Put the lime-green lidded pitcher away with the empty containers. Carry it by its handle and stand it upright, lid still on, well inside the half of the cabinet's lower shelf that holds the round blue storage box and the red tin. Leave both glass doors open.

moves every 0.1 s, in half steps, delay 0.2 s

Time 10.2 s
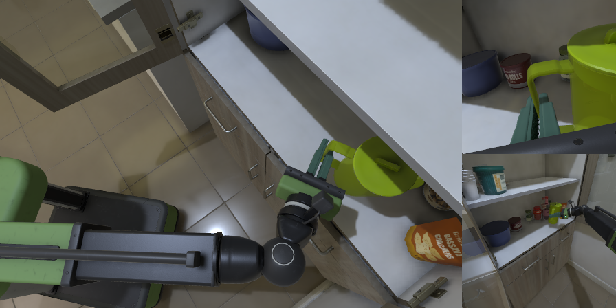C570 R541640303543531585589500455005e487620246

R506548513479500510500
R508558516476500512500
R506552513478500511500
R505536509484500506500
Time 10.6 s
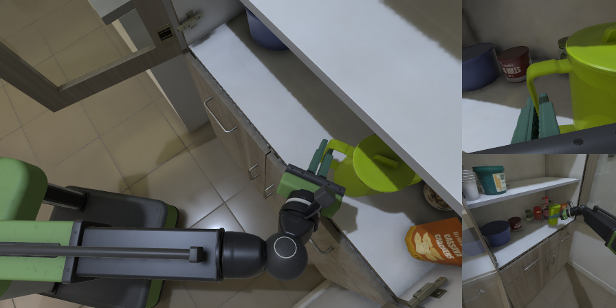C570 R542645304542538583589500455004e488620248

R502524506490500503529
hold
hold
hold
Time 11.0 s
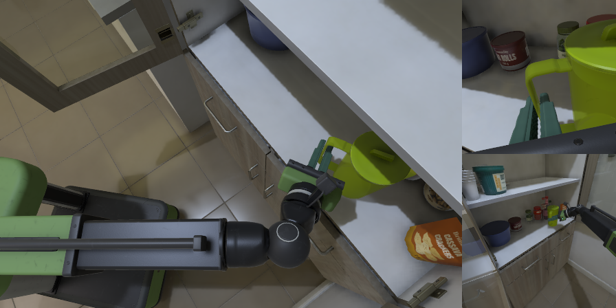C570 R542650305541546579589498455014e490620252

hold
hold
R507500499
R512500498500498500466
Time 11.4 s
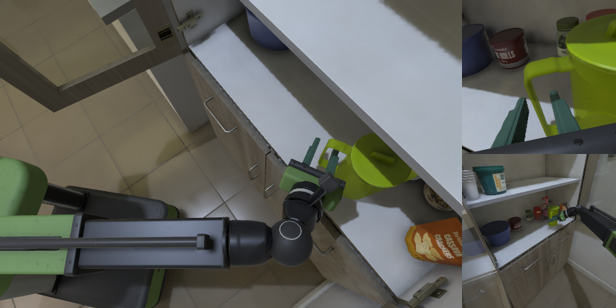C570 R543651306540547579589500455033e491620253

hold
hold
hold
hold
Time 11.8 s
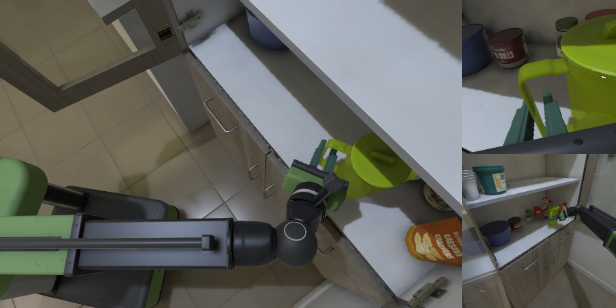C570 R544651306539547579590500456008e493620252

hold
R500498500
R499484496507500499500
R495466491517500496500
R493446485524500491500
